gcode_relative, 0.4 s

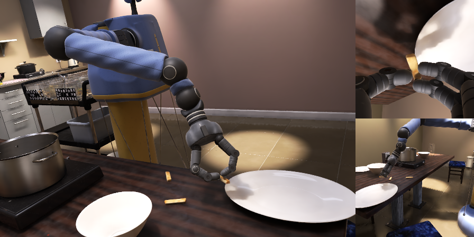R 879 -760 836, 50 -32 -81, 72 66 18, 4, tips 0 -15 159, 15 14 160, -15 8 159. Camera 1203 -1427 1251, -53 80 -29, 85 52 -14

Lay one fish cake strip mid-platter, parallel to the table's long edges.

G91 G1 X77.2 Y32.9 Z-9.3 A0.7 B1.9 C15.6 S0.3
